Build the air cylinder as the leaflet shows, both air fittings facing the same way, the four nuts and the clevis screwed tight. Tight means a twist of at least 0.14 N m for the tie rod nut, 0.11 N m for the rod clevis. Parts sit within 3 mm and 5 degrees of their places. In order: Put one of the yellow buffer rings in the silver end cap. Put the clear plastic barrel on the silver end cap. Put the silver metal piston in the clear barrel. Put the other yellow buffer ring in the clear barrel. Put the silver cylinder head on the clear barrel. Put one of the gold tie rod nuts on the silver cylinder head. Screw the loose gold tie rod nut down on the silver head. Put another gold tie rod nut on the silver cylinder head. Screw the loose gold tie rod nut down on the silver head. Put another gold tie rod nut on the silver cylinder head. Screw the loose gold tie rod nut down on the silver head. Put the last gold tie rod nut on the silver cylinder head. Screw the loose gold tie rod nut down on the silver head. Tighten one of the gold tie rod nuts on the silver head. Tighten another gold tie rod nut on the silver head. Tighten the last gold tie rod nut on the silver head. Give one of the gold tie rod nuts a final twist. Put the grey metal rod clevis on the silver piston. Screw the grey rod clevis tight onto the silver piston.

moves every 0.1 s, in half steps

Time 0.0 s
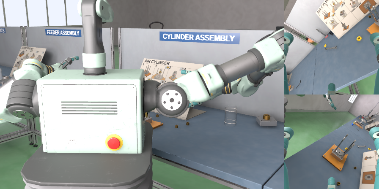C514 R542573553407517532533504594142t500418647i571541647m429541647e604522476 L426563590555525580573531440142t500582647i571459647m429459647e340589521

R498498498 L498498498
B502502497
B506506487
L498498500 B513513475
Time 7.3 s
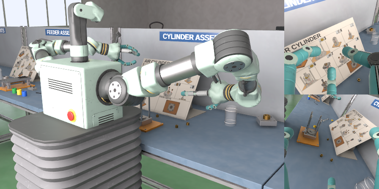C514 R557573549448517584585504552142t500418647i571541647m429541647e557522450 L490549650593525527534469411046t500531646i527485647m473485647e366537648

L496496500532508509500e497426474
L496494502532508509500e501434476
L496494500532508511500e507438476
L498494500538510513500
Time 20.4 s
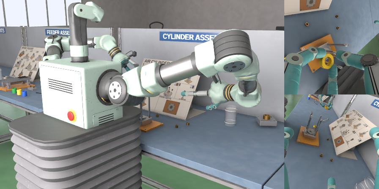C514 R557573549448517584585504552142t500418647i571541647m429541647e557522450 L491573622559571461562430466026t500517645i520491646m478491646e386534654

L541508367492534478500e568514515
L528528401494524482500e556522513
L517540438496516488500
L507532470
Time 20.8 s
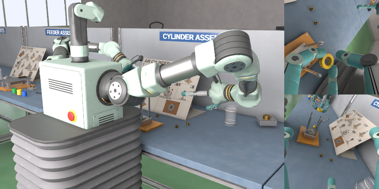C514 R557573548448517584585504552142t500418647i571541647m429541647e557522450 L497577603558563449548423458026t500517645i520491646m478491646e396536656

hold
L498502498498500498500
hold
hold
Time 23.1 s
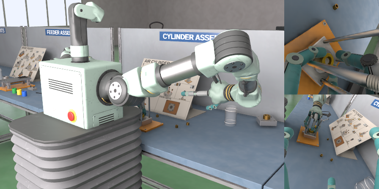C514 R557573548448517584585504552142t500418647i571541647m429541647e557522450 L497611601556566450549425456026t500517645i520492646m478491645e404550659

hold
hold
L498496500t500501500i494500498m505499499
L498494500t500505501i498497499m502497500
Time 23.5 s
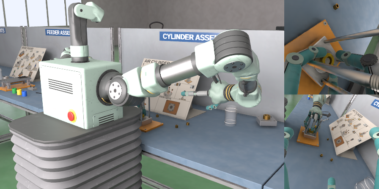C514 R557573548448517584585504552142t500418647i571541647m429541647e557522450 L497612601556566450549425456025t500517645i520493646m478492645e404550659

Lt500510501i503494500m498495501
Lt500510502i505493501m497495501
Lt500507501i505494501m497494501
Li504494501m498494501
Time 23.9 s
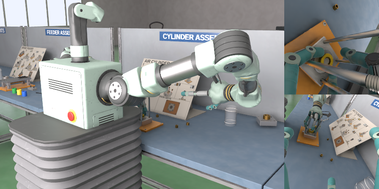C514 R557573548448517584585504552142t500418647i571541647m429541647e557522450 L498611601556566450549425456036t500527646i523489646m476489646e404550659

L496498500i504494501m498494501
Lm498494501
Li503494501m498494501
Li503494502
Lm498494502
R496492500t500504500i497498500m503498500 L496496500i503494502m498494502
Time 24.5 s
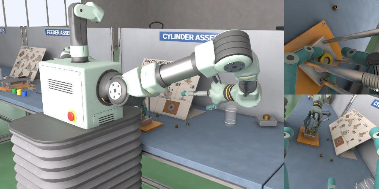C514 R557573548448517584585504552142t500418647i571541647m429541647e557522450 L497610601556566450549425456041t500529647i525487646m476487646e404550659

R496468500t500512500i490494500m510494500 L496476500m498494502
R496436500i490494500m510494500 L498452500m498494501
R496400500t500510499i491495499m509495499 L498430498i501498501
R496378498t500506499i491495499m509495499 L496422498i499503499
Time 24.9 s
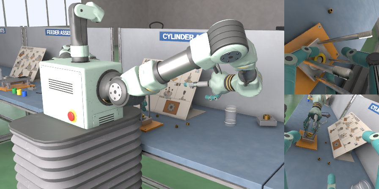C514 R557561549448517584585504552120t500432646i559534647m441534647e554516450 L497602601556566450550425456047t500529647i527481648m473481648e402546658

R496384498t500505500i490495500m510495500 L496420498i498504499m500501500e488458494
R496408500t500505500i489494500m511494500 L498420500m501503499
R498446500t500506500i489494500m511494500 L500420498m502504499
Rt500508500i490494500m510494500 L498418500m502504499
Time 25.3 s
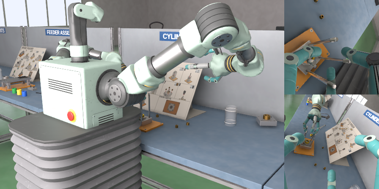C514 R557547548448517584585504552096t500439646i546527646m454527646e547506450 L497588601556566450550425456043t500529647i526485647m474484647e400539657

Rt500509500i496497500m504497500 L490410510500494504500
Rt500509500i496497500m504497500 L475402523502486510500
Rt500509500i497498500m503498500 L451400553504472518500
Rt500504500i499500500m501500500 L424408582503460526500e415442466
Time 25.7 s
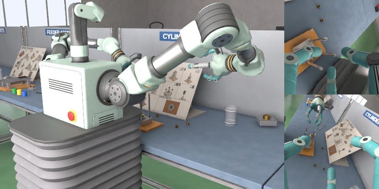C514 R557547548448517584585504552081t500450646i541524647m459524647e546506450 L492572607556571458560430461042t500529647i526485647m475485647e394531654

Rt500509499i484491497m516491497 L406422604505446532500
Rt500503500i499499500m501499500 L397434614505436534500
Rt500513498i486492497m514492497 L395446618507426532500
Rt500499501i506504501m494504501 L393452620509418528500
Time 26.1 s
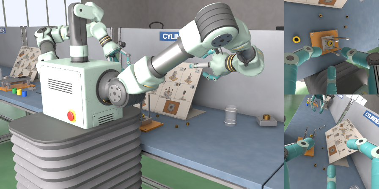C514 R557547548448517584585504552066t500456646i534520646m466520646e547506450 L477562625554581478580443483042t500529647i526485647m475485647e376524647

L393458620512412522500e421486458
L393462620514408514500e429498462
Rt500498500 L393466620516408506500e437520475
L391470622516410500500e446542487
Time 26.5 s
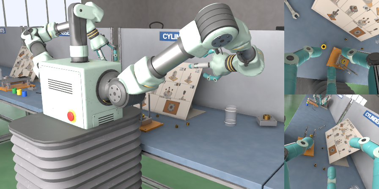C514 R557547548448517584585504552075t500454647i539523646m461523646e547506450 L456555650547587516581450530042t500529647i526485647m475486647e362524641

Ri501500500m499500500 L391472624516414492500
L393476626518420486500
L393478624518430484500
L397482618516440482500
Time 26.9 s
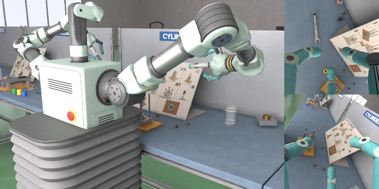C514 R557547549448517584585504552076t500454647i539523646m461523646e547506450 L439551670541581542559441556042t500529647i526485647m475486647e352534638

L412488602514454486500e474556495
L430494580510468490500
L459498547508482496500
L480498522504492498500
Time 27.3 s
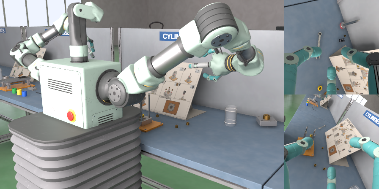C514 R557547549448517584585504552076t500454647i539523646m461523646e547506450 L425549686536575556540434563042t500529647i526485647m475486647e348543637

L494498504
hold
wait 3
R496496498 L500498498
R496494496 L500496496
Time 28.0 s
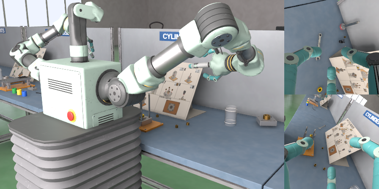C514 R557547549448517584585504552076t500454647i539523646m461523646e547506450 L425549687536575556540433563042t500529647i526485647m475486647e347543637

L500496496
hold
hold
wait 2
R500498496502500498500
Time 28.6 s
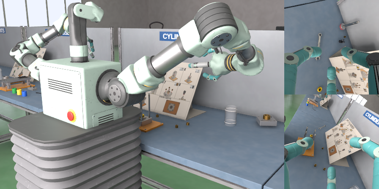C514 R556546548448517584585504552076t500454647i539523646m461523646e546506450 L425549686536574556540433563042t500529647i526485647m475486647e348543637

R502498492502500494500
R506500488504502490500
R508500484506502486500
R512502480508502482500e499520476
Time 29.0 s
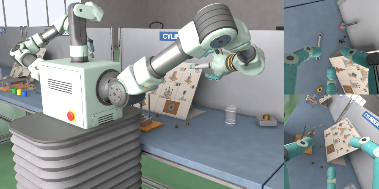C514 R558546547449518584586498552076t500454647i539523646m461523646e546507448 L425549686536575556540433563042t500529647i526485647m475486647e348543637

R515502476511502476500e497526470
R517502472513502472500e495528468
R521504470515502468500e493530466
R523506468515502464500e495534464
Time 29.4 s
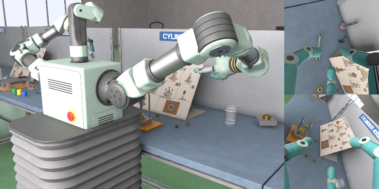C514 R561547542454519587584478550076t500454647i539523646m461523646e544511442 L425549686536575556540433563042t500529647i526485647m475486647e348543637

R527510469515502460500e495540462
R529512469517502456500e495546460
R529514469519502452500e497552462
R531516471519502448500e499556464
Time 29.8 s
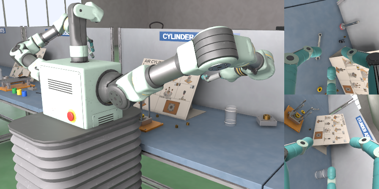C514 R566550537460521589577454545076t500454647i539523646m461523646e543519435 L425549686536575556540433563042t500529647i526485647m475486647e348543637

R535518475519502446500e501560466
R536520481519502444500e505566470
R538522489519500442500e511572476
R538522495519500438500e514570484
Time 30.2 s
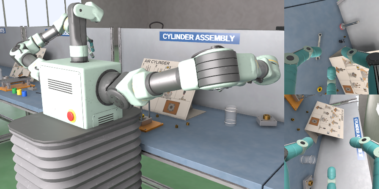C514 R574554534469522593553423536076t500454647i540523646m461523646e544531429 L425549686536574556540433563042t500529647i526485647m475486647e348543637

R540522503519500436500e518574490
R540518511519498432500e522572498
R542514521518498430500e528574507
R541510529518498428500e532570515
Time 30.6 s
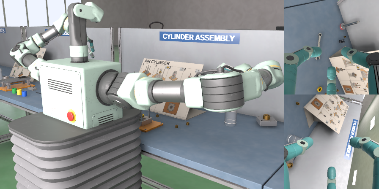C514 R582558536478522595516405526076t500454647i540523646m460523646e547544428 L425549686536575556540433563042t500529647i526485647m475486647e348543637

R541506539516496426500e536564523
R537502553516494422500e541552535
R533500567516490416500e549546545
R526498585516488410500
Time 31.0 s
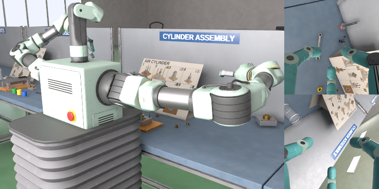C514 R588559545483522596474405517076t500454647i540523646m460523646e554554434 L425549686536575556540433563042t500529647i526485647m475486647e348543637

R518498598514484404500e558536573 Le502498498
R506498610512478402500e560524583 Le502498500
R493496616508474400500e560508591
R485496616502472400500e554492595 Le500500500
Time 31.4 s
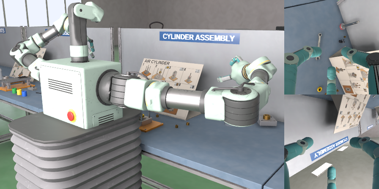C514 R591559563484523596424435503076t500454647i540523646m460523646e564559448 L425549686536575556540433563042t500529647i526485647m475486647e348543637

R480494610498472400500e546476595
R476490603494472402500e540462593
R478484596494470402500e534452593
R482484586490472404500e526446587
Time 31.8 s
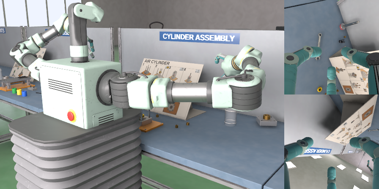C514 R587558583485535592401491487076t500454647i540523646m460523646e572553464 L425549686536575556540433563042t500529647i526485647m475486647e347543637

R488484574486474408500e516436576
R497486560482478414500e509430568
R509490544478482419500e503430562
R523492529474488425500e497432552
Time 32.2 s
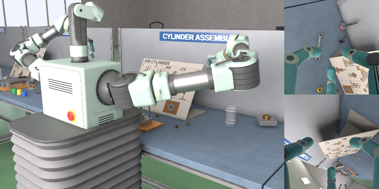C514 R587557595497552585417546469076t500454647i540523646m460523646e574542476 L425549687536575556540433563042t500529647i526485647m475486647e347543637

R534488517471494431500e493434546
R540484505471498437500e489434540
R542478499473500441500e485438534
R542474493475500447500e483442528
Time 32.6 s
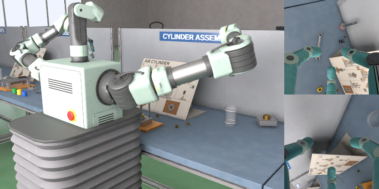C514 R595555597518563576440568458076t500454647i540523646m460523646e572530483 L425549687536575556540433563042t500529647i526485647m475486647e347543637

R540470491477502451500
R538466489479502458500
R532468489483502464500
R528470489487502470500
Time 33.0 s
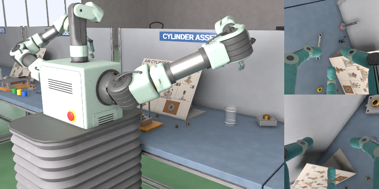C514 R602550595535565567458575449076t500454647i540523646m460523646e569522486 L425549687536574556540433563042t500529647i526485647m475486647e347543637

R522476490489504476500
R516480490492504484500
R508488492496502490500e494484506
hold
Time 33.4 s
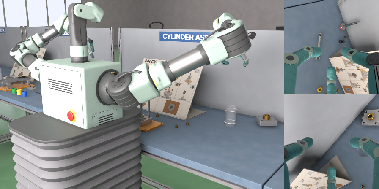C514 R605547594542564564465577446076t500454647i540523646m460523646e568518487 L425549687536575556540433563042t500529647i526485647m475486647e347543637

R500496498
hold
hold
hold
R498530496
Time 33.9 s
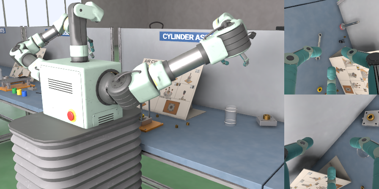C514 R605547594542564564465577446076t500454647i540523646m460523646e568518487 L425549687536575556540433563042t500529647i526485647m475486647e347543637

R498568496
R500614496
R502642498
R500658498e526570505
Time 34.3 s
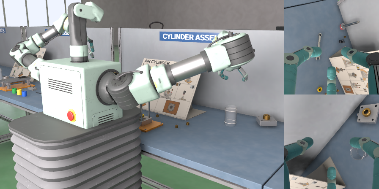C514 R605567594542564564465577446076t500454647i540523646m460523646e571526486 L425549687536575556540433563042t500529647i526485647m475486647e347543637

R498658498e524570509
R496634496e520564512
R496602496e514550508
R498558496e508530506
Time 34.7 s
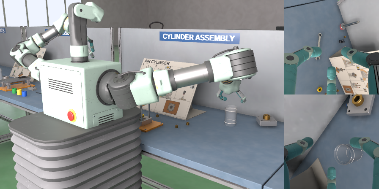C514 R605589594542564564465577446076t500454647i540523646m460523646e574537487 L425549687536575556540433563042t500529647i526485647m475486647e347543637

R500526496e504516506
hold
R498498498
hold
R498500500
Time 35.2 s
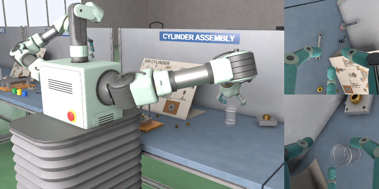C514 R605592594542564564465577446076t500454647i540523646m460523646e575539487 L425549686536574556540433563042t500529647i526485647m475486647e347543637

R498510512
R497522524
R495530530
R495534530
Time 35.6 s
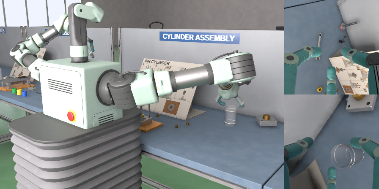C514 R605597598542564564465577446076t500454647i540523646m460523646e576540491 L425549687536575556540433563042t500529647i526485647m475486647e347543637

R496532520
R498528508500500500500
R498524500
R498520496
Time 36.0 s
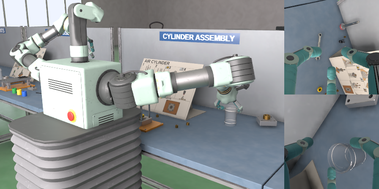C514 R604602600542564564465576446076t500454647i540523646m460523646e576544494 L425549687536575556540433563042t500529647i526485647m475486647e347543637

R500512498
R500504498
hold
hold
Rt500504500i496498500m504498500
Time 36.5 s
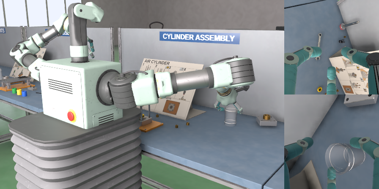C514 R604603600542564564465577446076t500454647i540523646m460523646e576545495 L425549687536575556540433563042t500529647i526485647m475486647e347543637

Rt500512500i490494500m510494500
Rt500503500i496498500m504498500
Rt500502500
Rt500501500i499500500m501500500
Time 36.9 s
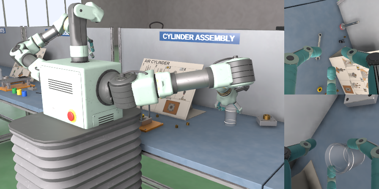C514 R604603600542564564465577446066t500460647i535520647m465520647e576545495 L425549687536575556540433563042t500529647i526485647m475486647e347543637

Rt500506499i494497499m506497499
Rt500509498i489494498m511494498
Rt500509498i487493497m513493497
hold
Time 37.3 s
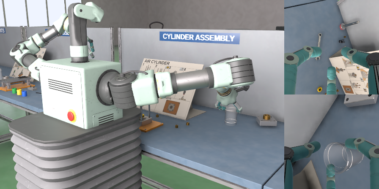C514 R604603600542564564465577446054t500469645i534516646m467516646e576545495 L425549687536575556540433563042t500529647i526485647m475486647e347543637

hold
hold
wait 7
R496474498
R490448498498496500500e494464502
